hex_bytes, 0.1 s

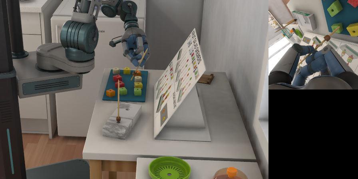R 31 666 1628, 17 55 -82, 92 19 33, 0, tips 0 -10 158, -14 0 131, 0 9 157, 23 0 97. Base. Camera 810, 1 43 90, 100 -2 0

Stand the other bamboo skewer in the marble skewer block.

7847508E182771C873FFF800800800800800800800800800800800800800800800
